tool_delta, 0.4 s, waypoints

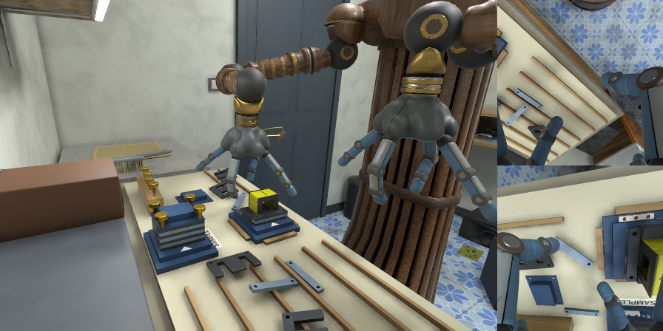R -11 301 759, -5 99 13, -40 10 -91, 88, tips 0 -54 179, 146 0 157, 0 54 179, -146 0 157. L 297 206 504, 0 100 0, 87 0 49, 88, tips 0 54 179, 146 0 157, 0 -54 179, -146 0 158. Camera 391, 1 31 95, 100 -2 0

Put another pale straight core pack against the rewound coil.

R487490522503498488500t500500500i500500500m500500500r500500500 L499500500500500500501t500500500i500500500m500500500r500500500
